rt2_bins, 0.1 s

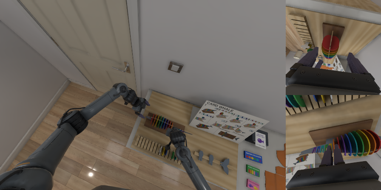R 320 -190 176, 25 -7 -97, 25 97 0, 11. L 441 18 219, -14 -51 -85, 97 -26 -1, 94. Base. Camera 218 8 1041, 39 5 -92, 13 -99 0

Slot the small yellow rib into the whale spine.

0 111 132 124 128 128 129 226 128 128 128 128 128 128 0 128 128 128
